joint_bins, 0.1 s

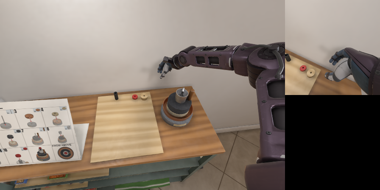R joints 100 36 -128 70 105 -22 40, 658 -174 217, 1 37 -93, 100 -5 -1, 31, tips 13 18 105, 20 61 105, 5 61 105, -9 34 55, -18 33 50. Torso joints 805. Base. Camera 130 -12 664, 66 -8 -75, -13 -99 0

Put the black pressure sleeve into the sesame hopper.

123 122 126 126 93 126 176 98 128 128 128 128 128 128 128 128 128 128 128 128 128 128 128 128 128 128 128
